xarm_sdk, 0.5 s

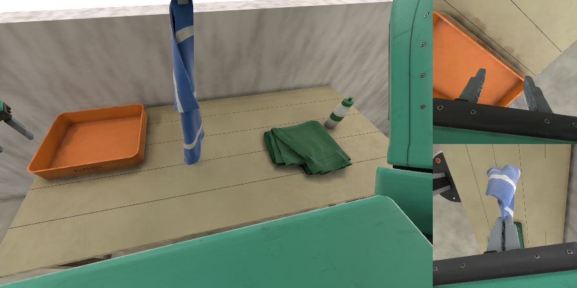R 584 -38 577, 0 0 -100, 100 -1 0, 3. L 527 479 300, 0 0 -100, -48 87 0, 60. Base. Head -12 52. Camera 129 -13 657, 60 -13 -79, -21 -98 0
right.set_servo_cartesian([584.2, -38.1, 577.4, -179.8, 0.1, 89.5])
right.set_gripper_position(21)
left.set_servo_cartesian([526.7, 479.2, 299.9, -179.8, -0.1, -151.0])
left.set_gripper_position(465)
base.move(0.0, 0.0, 0.0)
head.move(-12.0, 51.9)

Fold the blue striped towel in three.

right.set_servo_cartesian([584.3, -38.1, 577.7, -179.8, 0.1, 89.3])
right.set_gripper_position(6)
base.move(0.0, 0.2, 0.0)
